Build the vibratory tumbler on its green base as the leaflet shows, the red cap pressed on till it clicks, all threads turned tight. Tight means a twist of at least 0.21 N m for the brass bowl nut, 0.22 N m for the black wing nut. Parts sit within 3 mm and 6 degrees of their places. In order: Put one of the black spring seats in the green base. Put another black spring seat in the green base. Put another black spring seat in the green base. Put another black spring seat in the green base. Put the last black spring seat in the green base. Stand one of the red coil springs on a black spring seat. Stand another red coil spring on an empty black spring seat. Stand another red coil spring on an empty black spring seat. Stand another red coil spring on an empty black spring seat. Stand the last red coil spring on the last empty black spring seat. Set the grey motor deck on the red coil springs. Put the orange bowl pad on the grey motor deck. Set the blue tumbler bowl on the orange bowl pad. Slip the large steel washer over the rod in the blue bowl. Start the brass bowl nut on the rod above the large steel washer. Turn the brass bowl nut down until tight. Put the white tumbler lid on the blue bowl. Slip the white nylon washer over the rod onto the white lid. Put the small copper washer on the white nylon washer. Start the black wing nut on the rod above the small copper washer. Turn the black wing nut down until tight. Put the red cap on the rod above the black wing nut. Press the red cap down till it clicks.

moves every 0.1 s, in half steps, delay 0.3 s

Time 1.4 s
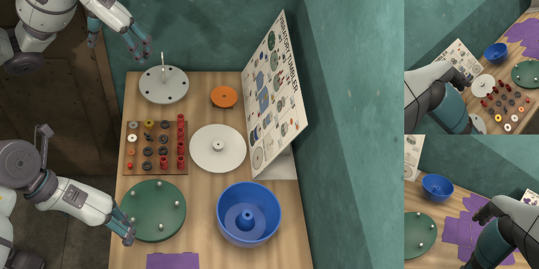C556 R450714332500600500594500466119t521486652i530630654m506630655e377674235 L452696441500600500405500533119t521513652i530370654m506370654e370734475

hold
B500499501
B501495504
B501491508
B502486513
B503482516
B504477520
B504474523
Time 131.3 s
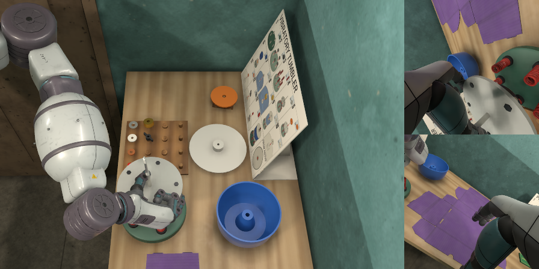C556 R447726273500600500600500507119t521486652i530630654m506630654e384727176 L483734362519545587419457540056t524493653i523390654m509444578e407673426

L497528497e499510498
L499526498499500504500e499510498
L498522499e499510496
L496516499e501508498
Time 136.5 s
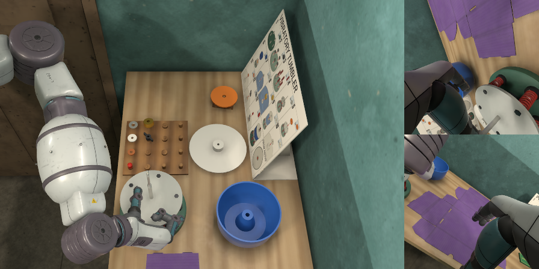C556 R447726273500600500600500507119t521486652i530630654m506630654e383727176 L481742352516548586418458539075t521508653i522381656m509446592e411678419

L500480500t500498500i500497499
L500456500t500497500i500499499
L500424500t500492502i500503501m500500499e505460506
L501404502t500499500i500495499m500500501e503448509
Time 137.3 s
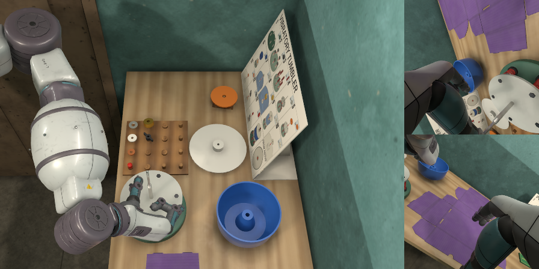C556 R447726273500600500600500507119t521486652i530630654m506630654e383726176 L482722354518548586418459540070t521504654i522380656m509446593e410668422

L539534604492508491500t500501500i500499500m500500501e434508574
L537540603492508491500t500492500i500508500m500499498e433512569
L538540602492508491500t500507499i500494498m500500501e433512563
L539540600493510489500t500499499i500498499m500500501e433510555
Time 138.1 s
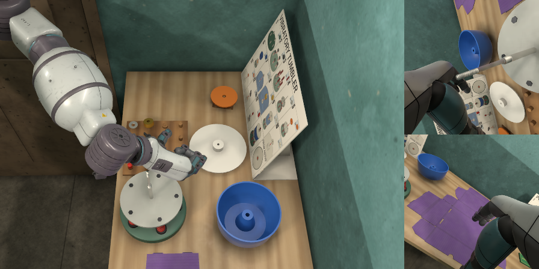C556 R447725273500600500600500507119t521486652i530630654m506630654e383726176 L498730393531553579418473551056t521493655i522388656m509446591e386668447

L537550599493510489500e456510526
L537550599492510491500e462508522
L539550600492510491500e470510516
L537552597492510491500
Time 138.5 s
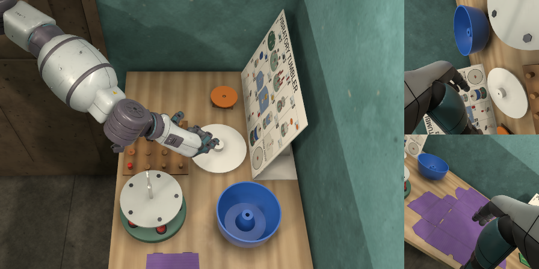C556 R447726273500600500600500507119t521486652i530630654m506630654e383727176 L506740414539555574420481556069t521503654i522380655m509446593e377672453

L537552599493508489500
L539550600493508489500
L537552597492510491500
L536548595493510489500
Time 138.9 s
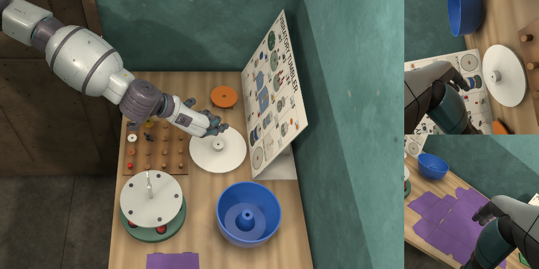C556 R447726273500600500600500507119t521486652i530630654m506630654e383727176 L514750434546556569422488562070t521503654i522380655m509446593e372675456

L532542587493508489500
L527540575494506492500
L524534560495506494500
L518532545
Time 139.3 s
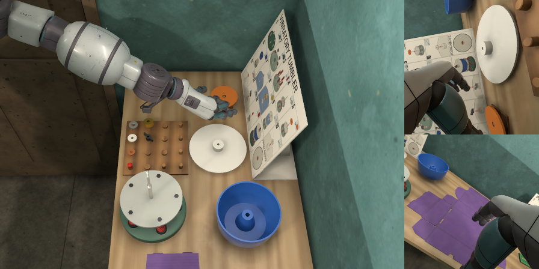C556 R447726273500600500600500507119t521486652i530630654m506630654e383727176 L522760454554556563425497566070t521503654i522380655m509446593e372680454

L510528528499502498500
L505522512
L501514502
hold
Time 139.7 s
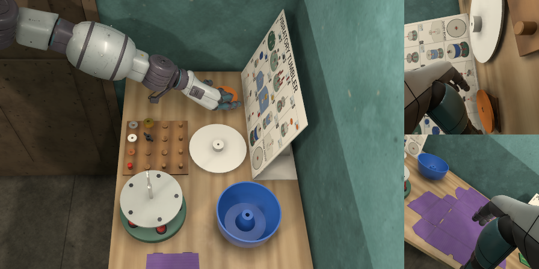C556 R447726273500600500600500507119t521486652i530630654m506630654e383727176 L526766464557556560427501569070t521503654i522380655m509446593e375685451

hold
hold
L498506501
L497512503501500498500
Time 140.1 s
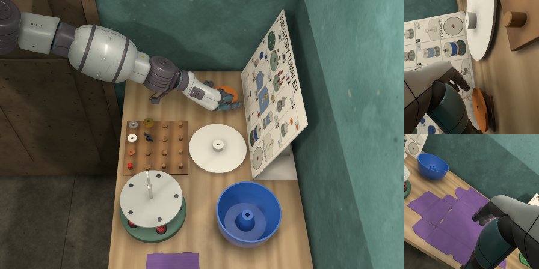C556 R447726273500600500600500507119t521486652i530630654m506630654e383727176 L526768464557556560427501569070t521503654i522380655m509446593e375686450

L499514504
L500512500
hold
hold
hold
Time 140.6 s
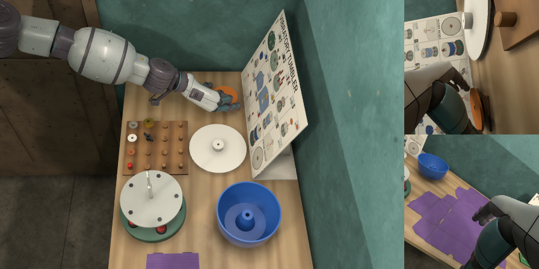C556 R447726273500600500600500507119t521486652i530630654m506630654e383727176 L526770465558556560427501569070t521503654i522380655m509446593e374689450

hold
L499504502500498500500
L498504501
hold
hold
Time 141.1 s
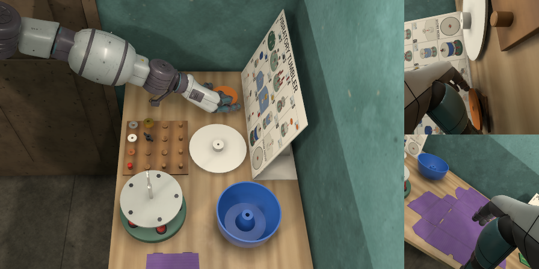C556 R447726273500600500600500507119t521486652i530630654m506630654e383727176 L526770465558556560427501569070t521503654i522380655m509446593e374690449

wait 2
Lt500498500i500502500
Lt500494500i500505500
Lt500491500i500508500
Lt500490500i500510500
Lt500490499i500510499
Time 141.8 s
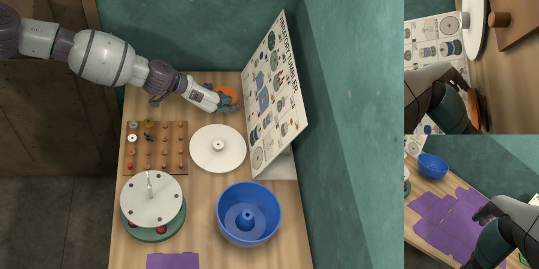C556 R447726273500600500600500507119t521486652i530630654m506630654e383727176 L526771465557556560427501568066t521501654i522383655m509446593e374690450

Lt500490500i500510500
Lt499500500i499500500
Lt500496501i500504501m500500497
Lt500491501i501509501m500501496
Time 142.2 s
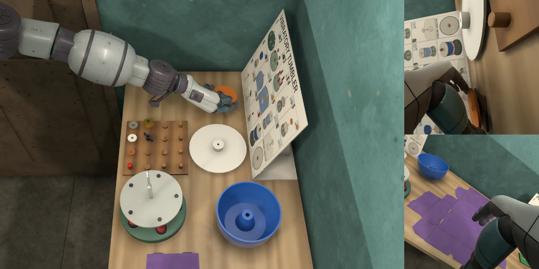C556 R447726273500600500600500507119t521486652i530630654m506630654e383727176 L526771465557556560427501568054t522493653i522391654m509446593e374690450

Lt501490500i501510500
L500498500t500489500i501511500m500500496
L500494500m500500496
L500486500t500489500m500500496
